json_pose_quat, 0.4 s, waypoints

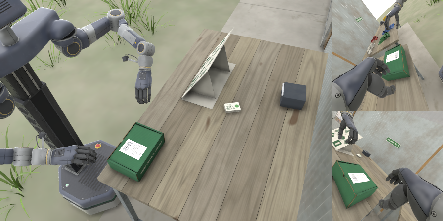R 437 -182 1022, 48 32 -82, 68 46 57, 62, tips 15 8 125, 21 85 125, 4 85 125, -13 86 122, -27 88 109. L 460 215 1012, 6 -16 -99, -32 93 -17, 42, tips 15 -18 125, 21 -76 125, 4 -76 125, -13 -76 121, -27 -78 109. Base. Camera 1035 -457 1922, -36 54 -76, 88 46 -9
{"right": {"position": [0.437, -0.182, 1.022], "rotation": [0.144, 0.448, 0.842, 0.264], "gripper": 0.062, "thumb": [0.015, 0.008, 0.125], "index": [0.021, 0.085, 0.125], "middle": [0.004, 0.085, 0.125], "ring": [-0.013, 0.086, 0.122], "little": [-0.027, 0.088, 0.109]}, "left": {"position": [0.460, 0.215, 1.012], "rotation": [0.014, -0.162, 0.983, -0.085], "gripper": 0.042, "thumb": [0.015, -0.018, 0.125], "index": [0.021, -0.076, 0.125], "middle": [0.004, -0.076, 0.125], "ring": [-0.013, -0.076, 0.121], "little": [-0.027, -0.078, 0.109]}, "base": [0.000, 0.000, 0.000]}

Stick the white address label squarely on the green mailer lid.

{"done": true}
